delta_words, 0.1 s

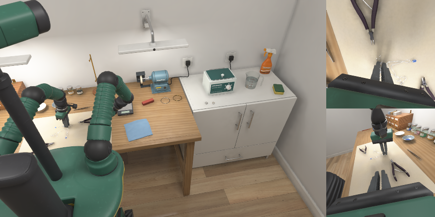R -446 1004 1051, -82 57 -6, -8 0 100, 8. L -674 1089 1080, -13 99 3, -15 1 -99, 8. Base. Camera 1103, -2 66 75, 100 3 0

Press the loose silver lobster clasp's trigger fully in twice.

R right 0 open 1 L down 1 away 1 tipaway 0 close 1 B500500500
